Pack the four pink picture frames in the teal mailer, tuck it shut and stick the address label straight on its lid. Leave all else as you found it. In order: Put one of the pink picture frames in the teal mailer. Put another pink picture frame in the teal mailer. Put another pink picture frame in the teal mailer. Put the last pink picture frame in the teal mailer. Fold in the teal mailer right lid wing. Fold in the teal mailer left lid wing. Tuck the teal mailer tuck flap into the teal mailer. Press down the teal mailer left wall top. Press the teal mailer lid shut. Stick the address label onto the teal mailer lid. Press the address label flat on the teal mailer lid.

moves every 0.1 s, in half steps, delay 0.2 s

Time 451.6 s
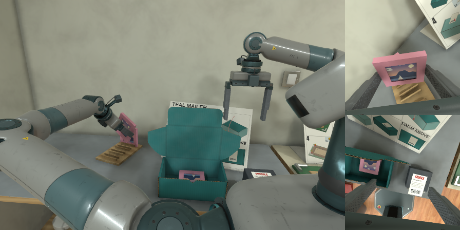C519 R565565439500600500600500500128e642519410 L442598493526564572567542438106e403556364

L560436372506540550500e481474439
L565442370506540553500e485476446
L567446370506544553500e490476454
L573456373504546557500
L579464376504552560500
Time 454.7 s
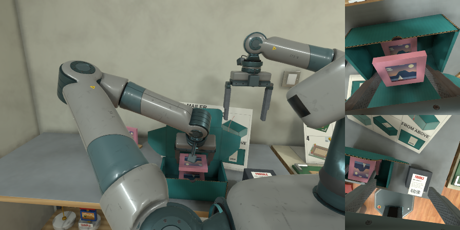C519 R565565439500600500600500500128e642519410 L520610437505582557400500509106e437525389

L502586523
L501584521503500500500e512560539
L502572514
L501558507
L503536503
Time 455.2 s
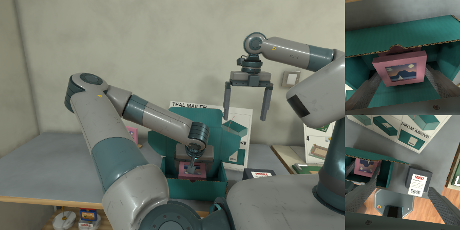C519 R565565440500600500600500500128e642519410 L520623441505582557400500509106e439534395

L500518500500500500522
hold
hold
L501500499
hold
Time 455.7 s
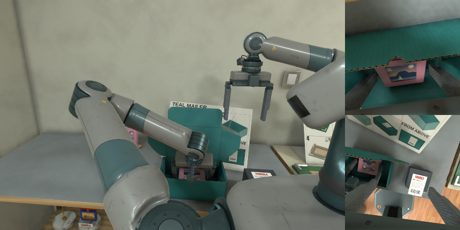C519 R565565439500600500600500500128e642519410 L520629442505581558400500509128e440539398

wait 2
L492456494
L479412489
L459378486502496496500
L441370484503490489500
L421378486502474473500
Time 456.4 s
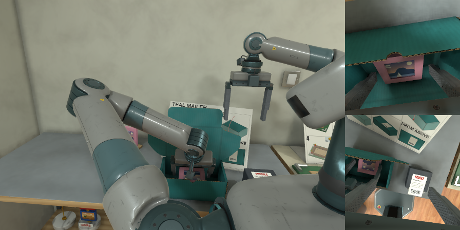C519 R565565440500600500600500500128e642520410 L519624442505581558400500509128e438536395

L407386492503456459500e386494379
L395400500502444446500e386520376
L388410507499436441500e392536377
L384426516498434436500e402556384
L380438525496434435500e415564393
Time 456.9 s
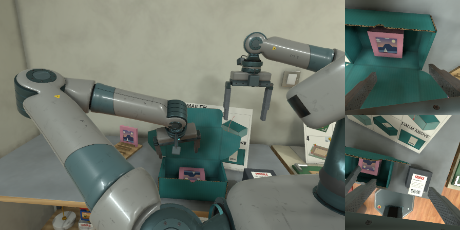C519 R565565439500600500600500500128e642519410 L503600440509579561403520488128e418529372

L379452537498434433500
L380466547496432432500
L384482557495432431500
L390496570492434430500
L399510582491436429500
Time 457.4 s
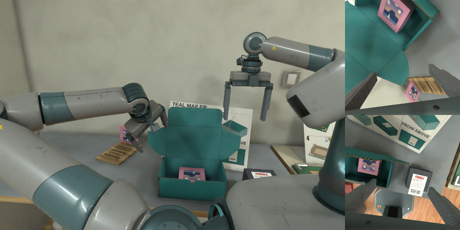C519 R565565439500600500600500500128e642520410 L478588446516575565438559448128e400542350

L405520592491438429500e492534497
L415528602491438429500
L425532610489440430500
L436536618489442430500
L444540624488446432500
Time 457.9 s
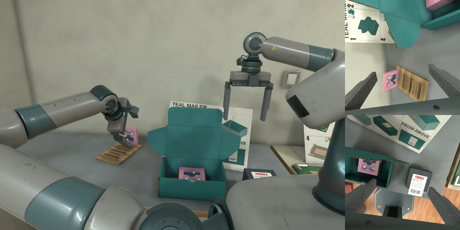C519 R565565439500600500600500500128e642520410 L456590463523569568503570428128e396552345

L452542630488448432500e531514583
L458542633486448433500
L465540638486450433500
L469538639485452434500
L473536644484454433500
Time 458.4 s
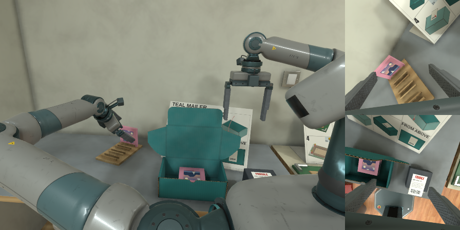C519 R565565439500600500600500500128e642519410 L444599489528564572561546435128e400556359

L478534637485456437500e580546623
L487524597490468454500
L497512552
hold
hold
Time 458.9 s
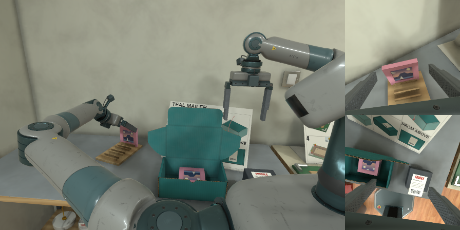C519 R565565440500600500600500500128e642519410 L437607517533558574590503457128e413564381

hold
hold
hold
hold
L504494496
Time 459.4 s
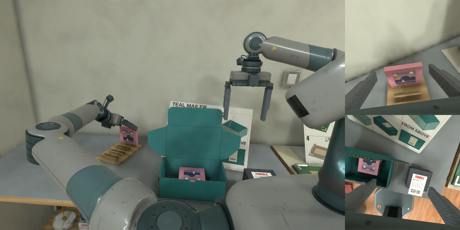C519 R565565439500600500600500500128e642519410 L437607519533557575592500460128e414565383

hold
hold
L504496499
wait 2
L504518504
L508540512
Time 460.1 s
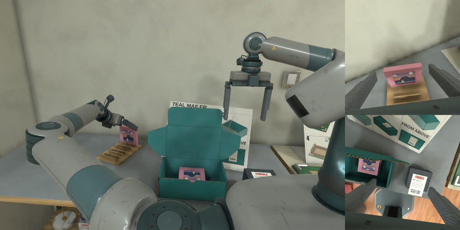C519 R565565439500600500600500500128e642519410 L437607519533557575591500460128e414565383

L511560517
L514564520
L512564519
L514560517500500500500
L508542512
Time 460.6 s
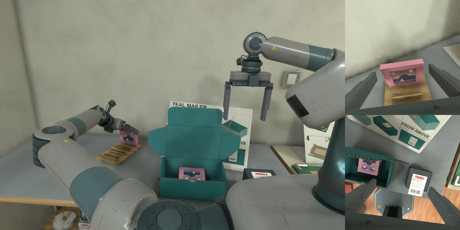C519 R565565439500600500600500500128e642519410 L438615522533557575591500460128e417570386

hold
L503504500
L503498497500500500463
hold
hold
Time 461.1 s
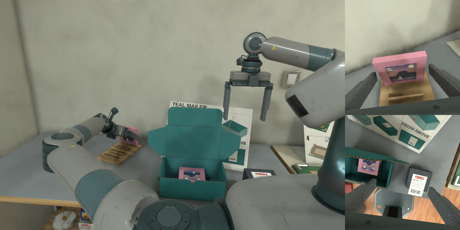C519 R565565439500600500600500500128e642519410 L440624525533557575591500459128e420575389

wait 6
L502498496
hold
hold
L502470496e504482504
L504442493500500503500
L509414480504508516500
